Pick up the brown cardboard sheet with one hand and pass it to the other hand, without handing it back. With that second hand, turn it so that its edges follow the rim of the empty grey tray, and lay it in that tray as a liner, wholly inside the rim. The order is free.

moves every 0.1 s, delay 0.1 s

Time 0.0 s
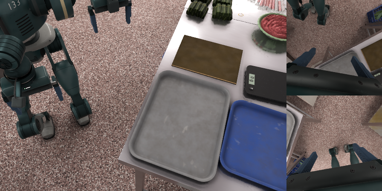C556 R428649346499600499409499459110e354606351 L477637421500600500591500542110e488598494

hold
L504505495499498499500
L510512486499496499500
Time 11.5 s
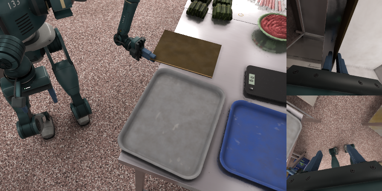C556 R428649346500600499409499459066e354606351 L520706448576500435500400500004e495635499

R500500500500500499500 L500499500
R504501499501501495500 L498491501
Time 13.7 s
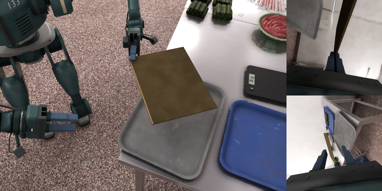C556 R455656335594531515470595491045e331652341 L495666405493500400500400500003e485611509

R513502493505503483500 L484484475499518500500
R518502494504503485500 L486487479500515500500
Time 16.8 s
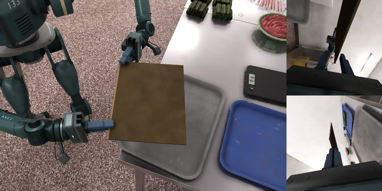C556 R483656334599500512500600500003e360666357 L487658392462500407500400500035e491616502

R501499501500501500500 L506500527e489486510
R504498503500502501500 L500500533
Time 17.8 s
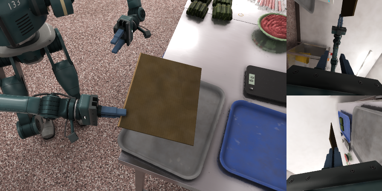C556 R493652343599512496488599503003e365631352 L477658416463500407500400500035e478599510

R513499507501510504500e531443532
R516499510501511504500e534457540
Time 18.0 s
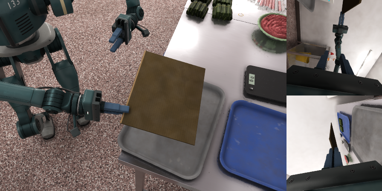C556 R494652344599514491487599504003e368624354 L476658417463500407500400500035e478599511

R517498511500510504500e531470540
R515498510500509502500e523486531
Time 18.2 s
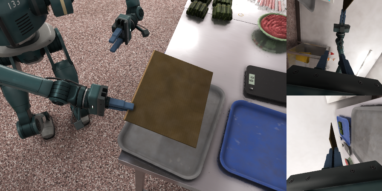C556 R498651346597516484484599506003e375615363 L476658417462500407500400500035e478600511

R512499509501508501500e512501514
R507501506501505501500e504506503 L500500500
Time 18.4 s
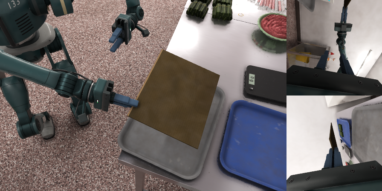C556 R501651348596517478484598506003e380611370 L476658417462500407500400500035e478599511

Re500505498
hold
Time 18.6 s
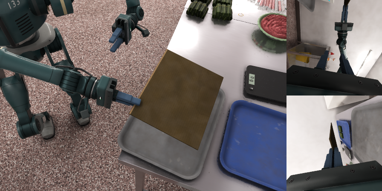C556 R502651350595518475483598507003e381612371 L476658417462500407500400500035e478599511

hold
hold
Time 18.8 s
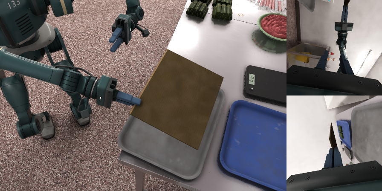C556 R502651349595518475483598508003e381613370 L476658417462500407500400500035e478599511

R500503500 L500503500
R500508500e500508500 L500509500e500509500
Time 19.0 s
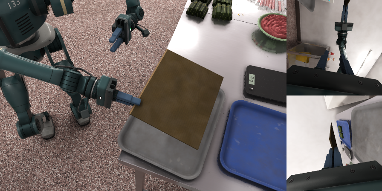C556 R502651349595518475483598508003e381613370 L476658417462500407500400500035e478599511

R500515500e500515500 L500516500e500516500
R500521501e500521500 L500520500e500521500
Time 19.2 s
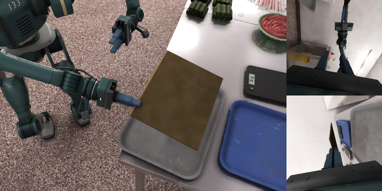C556 R502653349595518475483598508003e381614370 L476661417462500407500400500035e478601511

R500524500e500524499 L500524500e502523499
R500526500e500525499 L500526500e503525499
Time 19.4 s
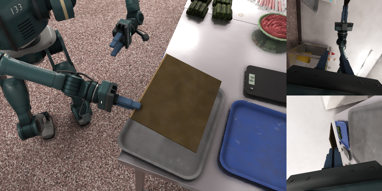C556 R502658350595519475483598508003e381618370 L476665417462500407500400500035e478605511

R500523500e500523499 L500524500e502523499
R500520500e500521499 L500521500e500521500
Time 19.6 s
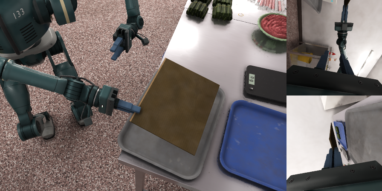C556 R502664349595519475483598508003e381624370 L476671417462500407500400500035e479611511

R500519500e500520500 L500519500e499519500
R500520500e500521500 L500520500e499520500
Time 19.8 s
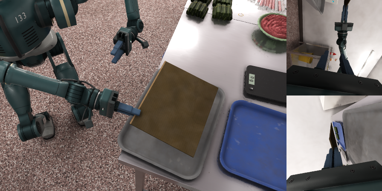C556 R502669349595518475483598508003e381630370 L476676417462500407500400500035e479617511

R500520500e500521500 L500521500e499521500
R500521500e500522500 L500521500e500522500
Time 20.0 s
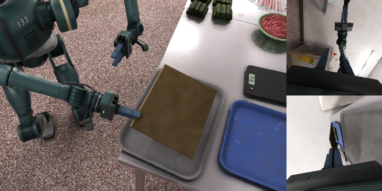C556 R502673350595518475483598508003e381632370 L476680417462500407500400500035e479619511

R500521500e500521499 L500521500e500521500
R500521500e500521499 L500520500e500520500
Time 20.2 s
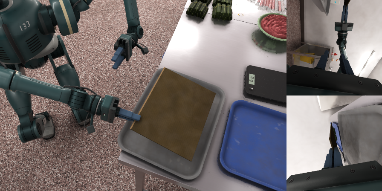C556 R502677349595518475483598508003e381637370 L476684417462500407500400500035e479624511

R500520500e500520500 L500520500e500520500
R500519499e500520500 L500519500e499520500
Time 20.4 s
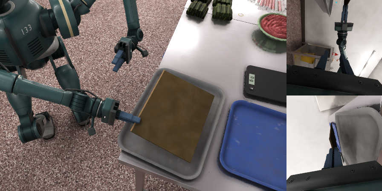C556 R502682349595518475483598508003e381641370 L476689417462500407500400500035e479628511

R500519500e500520500 L500520500e499520500
R500520500e500521500 L500521500e500521500
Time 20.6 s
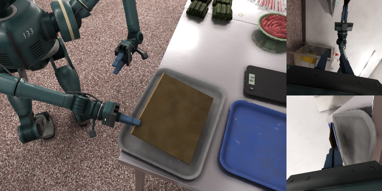C556 R502686349595518475483598508003e381646370 L476693417462500407500400500035e479633511

R500520500e500521500 L500520500e500521500
R500516500e499518500 L500516500e497518501
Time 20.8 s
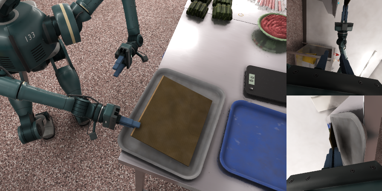C556 R502691349595518475483598508003e381652370 L476698417462500407500400500035e479639511

R500510500e499513501 L500510500e496513501
L499504500
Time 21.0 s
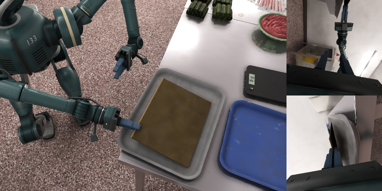C556 R502693349595518475483598508003e381654370 L476700417462500407500400500035e478641511

hold
hold
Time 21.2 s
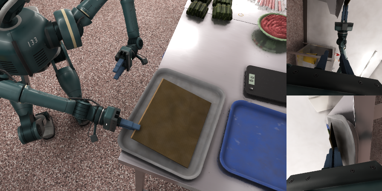C556 R502693349595518475483598508003e381655370 L476701417462500407500400500035e477642511

hold
hold
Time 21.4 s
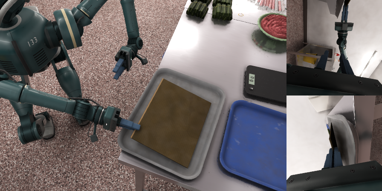C556 R502693349595518475483598508003e381655370 L476701417462500407500400500035e478642511

R500501500500500500514
hold
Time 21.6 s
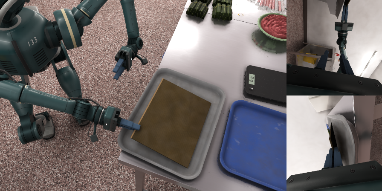C556 R502693349595518475483598508003e381655370 L476701417462500407500400500035e478642511

hold
hold
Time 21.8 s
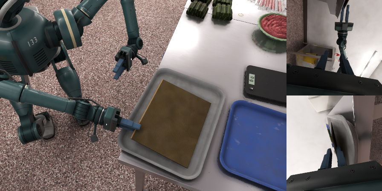C556 R502694349595519475483598508017e381655370 L476701417462500407500400500035e478642511

R500500500501499500500
R500501501502497502500
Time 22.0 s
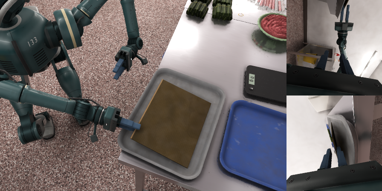C556 R502694349595519475483598508017e381655370 L476701417462500407500400500035e478642511

R501502501503495504500
R501503501504493505500
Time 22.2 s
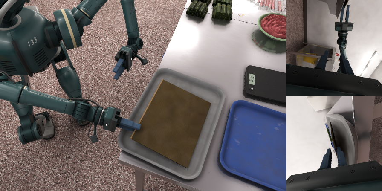C556 R502694350595521478481598509017e381656370 L476701417462500407500400500035e478642511

R500504500506492506500
R500505500507493508500
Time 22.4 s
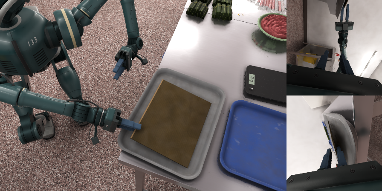C556 R502695350595525484476597511017e380657368 L476701417462500407500400500035e478642511

R500506501507494509500
R501507501506495509500
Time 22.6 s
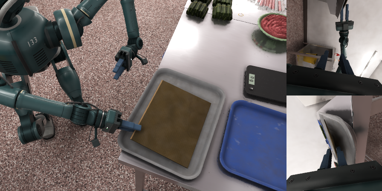C556 R502696350594532490470594515017e379658367 L476701417462500407500400500035e478642511

R499507500506497509500
R497505501504499508500
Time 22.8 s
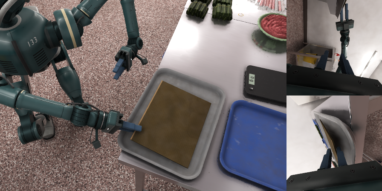C556 R503697350592538495463591518017e380659368 L476701417462500407500400500035e478642511

R494501500503500506500
R491498500
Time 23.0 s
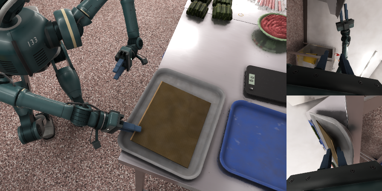C556 R502698350590543496458589520017e381658369 L476701417462500407500400500035e478642511

R487494500
R481485501
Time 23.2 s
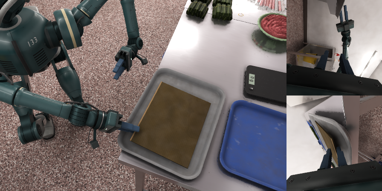C556 R499698350589545497456588521017e380656369 L476701417462500407500400500035e478642511

R474478502
R468471501
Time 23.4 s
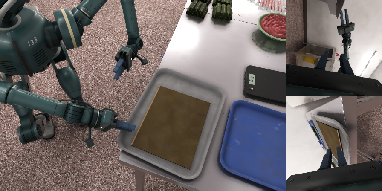C556 R495694350589545496457588521017e377651367 L476701417462500407500400500035e478642511

R466468501
R470471501
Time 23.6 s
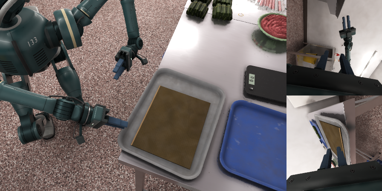C556 R486686350589545496457588521017e367639365 L476701417462500407500400500035e478642511

R477479502
R488490501
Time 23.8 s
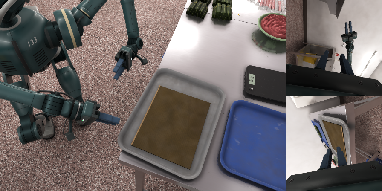C556 R482681351589545496457588521017e363636364 L476701417462500407500400500035e478642511

hold
L501500500
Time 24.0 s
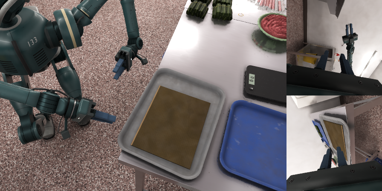C556 R480680351589545496457588521017e360633364 L476701417462500407500400500035e478642511

hold
hold
